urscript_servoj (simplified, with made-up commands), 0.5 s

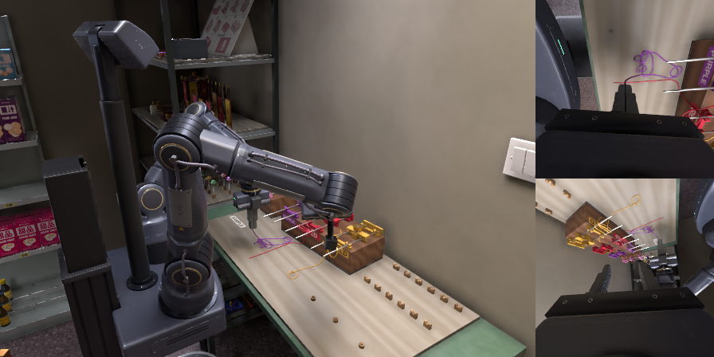R joints 27 -4 -10 101 35 83 -109, 369 -318 1081, 37 70 -62, -89 46 -1, 50. L joints 2 44 59 110 -51 74 -14, 341 -7 918, 0 0 -100, 99 -11 0, 0. Torso joints 450. Base. Camera -165 -977 1522, 47 80 -37, 86 -51 -2
right: servoj([0.4777, -0.0639, -0.1820, 1.7593, 0.6045, 1.4483, -1.9080])
right: rq_move(140)
left: servoj([0.0302, 0.7720, 1.0258, 1.9156, -0.8894, 1.2907, -0.2498])
left: rq_move(255)
set_torso([0.450])
set_base([0.000, 0.000, 0.0000])

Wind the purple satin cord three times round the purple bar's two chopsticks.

left: servoj([0.0177, 0.7520, 1.0474, 1.8938, -0.8848, 1.3229, -0.3004])
set_base([0.000, 0.000, 0.0001])
